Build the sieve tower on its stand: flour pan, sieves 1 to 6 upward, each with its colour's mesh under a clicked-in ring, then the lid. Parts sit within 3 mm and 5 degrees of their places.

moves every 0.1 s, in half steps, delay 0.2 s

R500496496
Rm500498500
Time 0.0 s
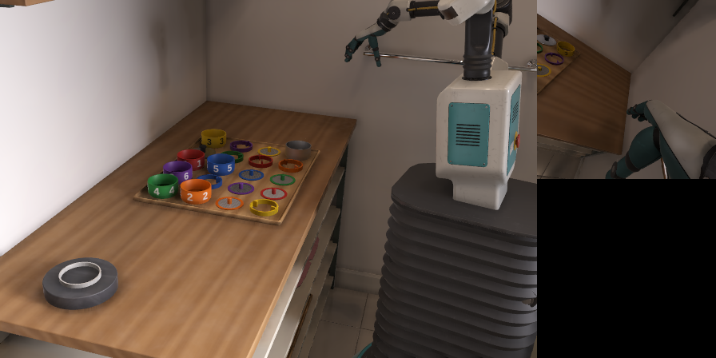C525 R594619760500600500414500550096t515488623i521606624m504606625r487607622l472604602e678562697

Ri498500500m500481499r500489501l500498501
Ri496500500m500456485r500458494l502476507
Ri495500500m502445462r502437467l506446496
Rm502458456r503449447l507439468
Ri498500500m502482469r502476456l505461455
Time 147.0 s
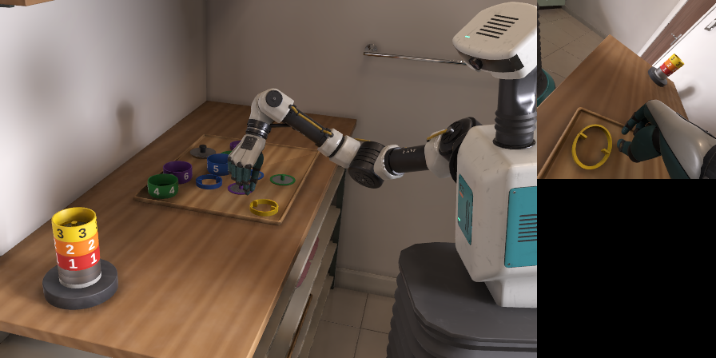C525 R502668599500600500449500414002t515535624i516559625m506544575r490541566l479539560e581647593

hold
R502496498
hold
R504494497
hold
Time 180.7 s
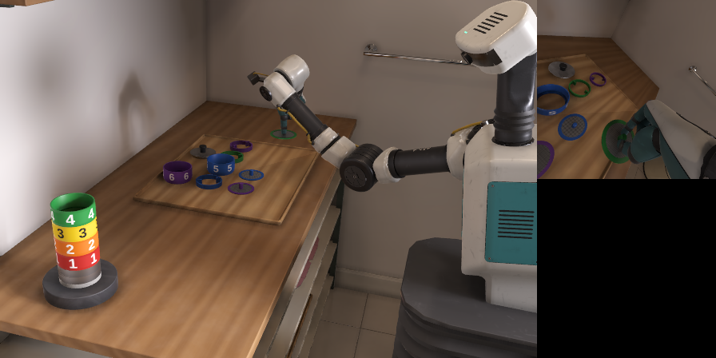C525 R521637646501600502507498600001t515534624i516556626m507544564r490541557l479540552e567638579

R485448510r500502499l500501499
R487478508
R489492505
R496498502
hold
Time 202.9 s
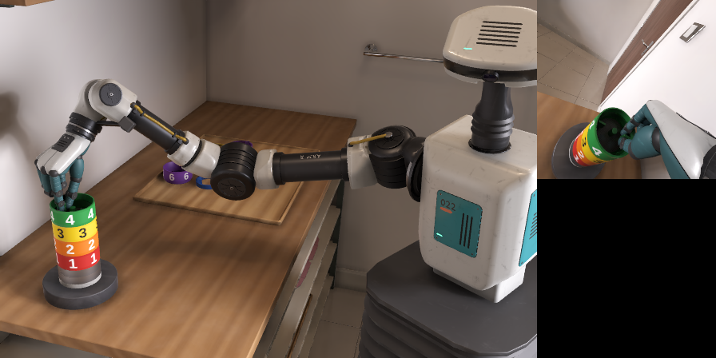C525 R407637508495600495444493418000t514536624i516557626m507545563r490542556l478541551e492627532

R513472495t500496500i499505500m500499504r500499503l500499503
R522472489505508495500t501487500i500513500m500500503r500499505l500500502
R528478483509520489500m500499504
R522486487507546491500r500500504l501500502
R511494495503572494500m500500505
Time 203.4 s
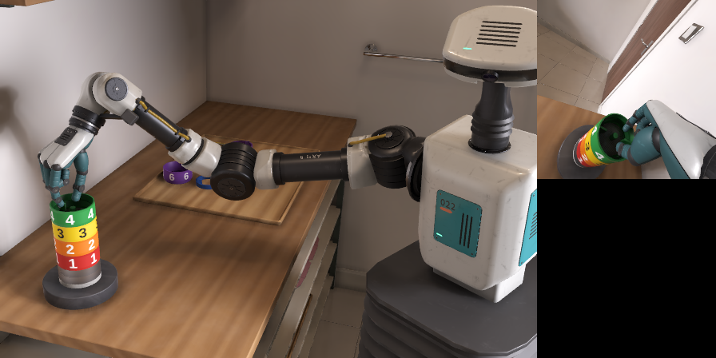C525 R411632506498600498438498422019t515523625i515571625m507543570r490540564l478539556e492627531

R506498501500584498500r500500501l500500502
R504496500500586500500l500500502
R502496498500588500500
R502496496500588500500
R504496498502588500500
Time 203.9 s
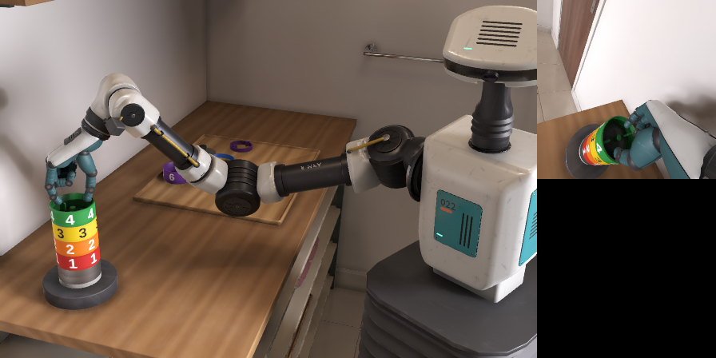C525 R412632506500600499401500484024t515520625i515574625m507543574r490540566l478539559e494636525

R504496500502584500500
R504496498502562500500
R504496498502538498500
R504498500500518498500
hold
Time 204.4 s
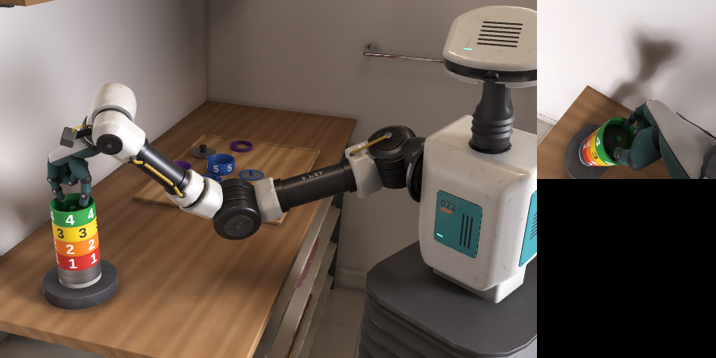C525 R412632505500600500411500547024t515520625i515574625m507543574r490540566l479539559e493636507

hold
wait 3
R502494500
hold
R502496498
R502496498
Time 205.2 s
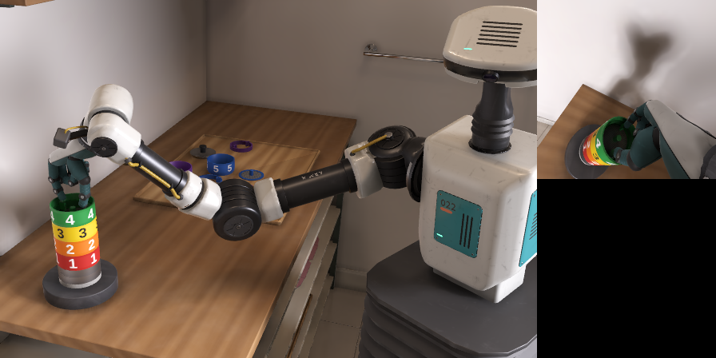C525 R412632505500600500413500548024t515520625i515574625m507543574r490540566l479539559e493636506

hold
hold
R504502500
R502508500502502500500
R502514500
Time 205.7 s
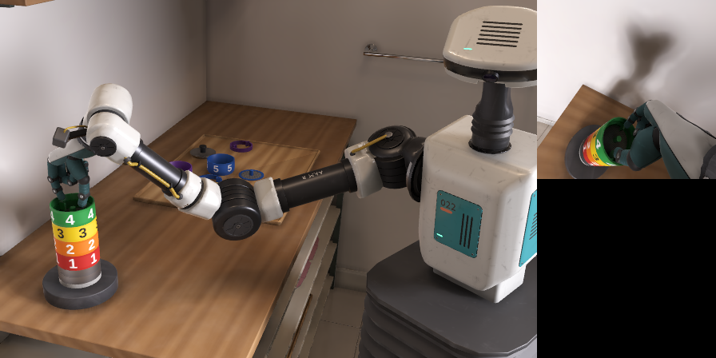C525 R412632505500600500412500548024t515520625i515574625m507543574r490540566l479539559e493636506

R502520500498502498500
R502528500i499500500
R500538500499500494500
R500542500t500501500m500500499
R502548500501500492500r500500499
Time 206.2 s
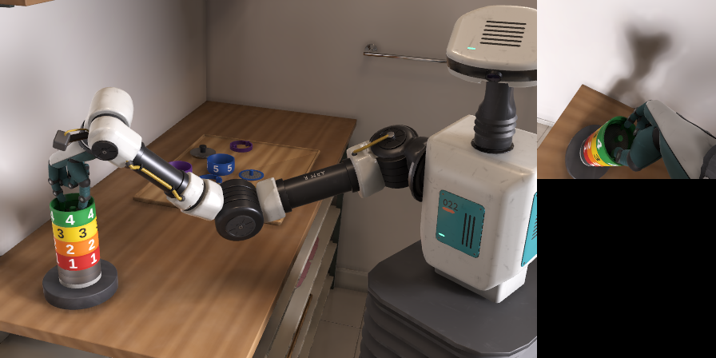C525 R412633505499600499413500550024t515520624i515574625m507543574r490540566l479539559e493637507

R502550498501500492500m500500498l500500499
R496500500500500500500
hold
hold
hold
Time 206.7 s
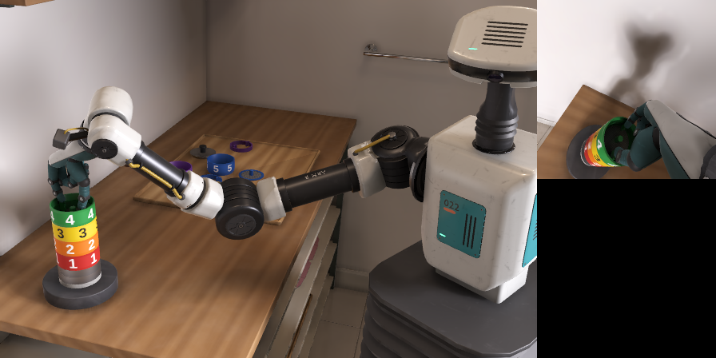C525 R411633506499600498413500549023t515520624i515573625m507543572r490540565l478539558e493636507

Ri500501500
hold
R504498500502500498500t500501500
R506496499504500498500
R506490499504500498500
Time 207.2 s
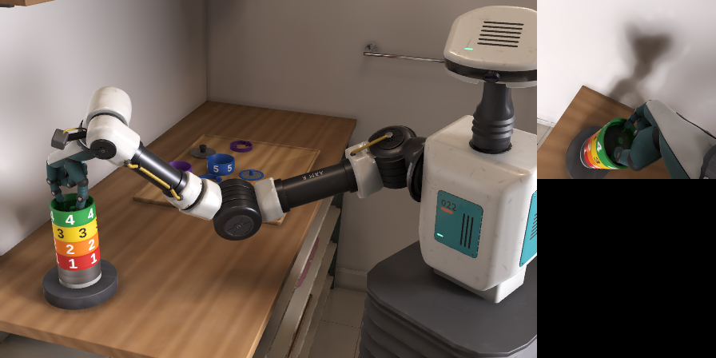C525 R411633505500600498413500549023t515521624i515574625m507543572r490540565l478539558e493636507

R508484499
R510478499
R508476499t500499500i500501500m500500501l501500501
R506480499t500497500m500500502r500500501
hold
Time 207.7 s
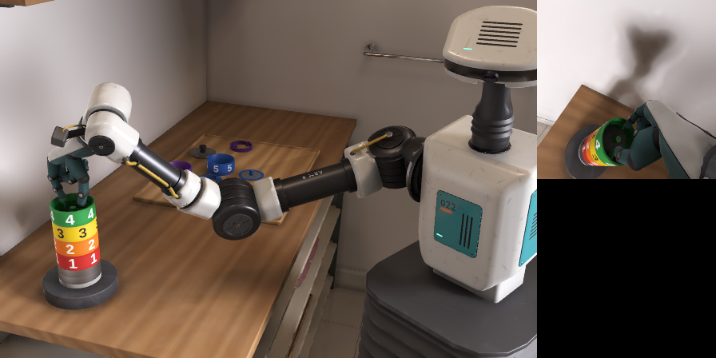C525 R412630505500600500413500549022t515521624i515574625m507543572r490540565l479539558e492634505

Rl500500501
R502496500
hold
hold
B501500497
B502500489
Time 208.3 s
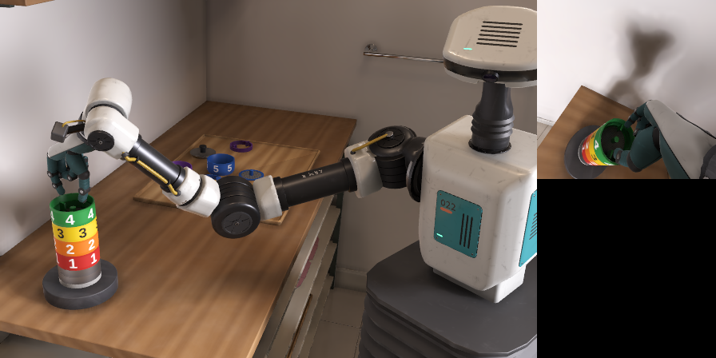C525 R412629505500600500413500549025t515519624i515575625m507543574r490540566l479539560e492634504

B505499477
B507499466
B509498456
B511498446
B513497438
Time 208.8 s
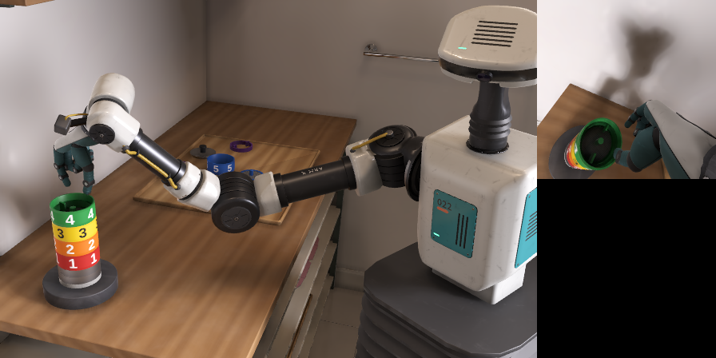C525 R412629520501600500417500556025t515519624i515575625m507543574r490540566l479539560e492634514

B514497433
B516497427
B516497425
B516497423
B516497424
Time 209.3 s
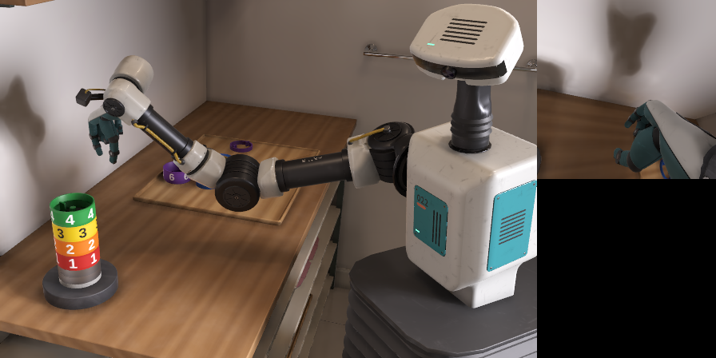C525 R420629565500600500434500575025t515519624i515575625m507543574r490540566l479539560e496634541

B516497425
B515497429
B513497435
B512497442
B510498450
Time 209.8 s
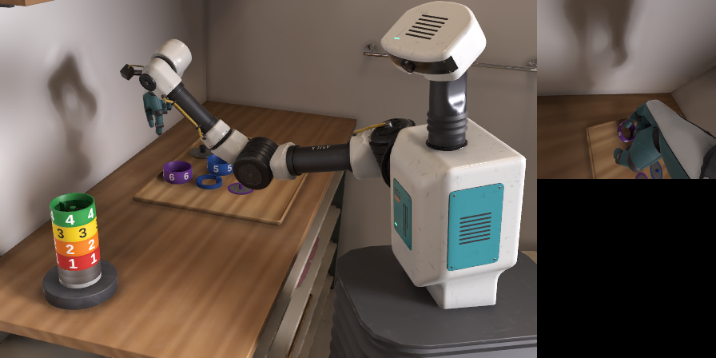C525 R439629607500600500455500590025t515519624i515575625m507543574r490540566l479539560e505634562

B508498460
B506499470
B504500481
B502500492
hold
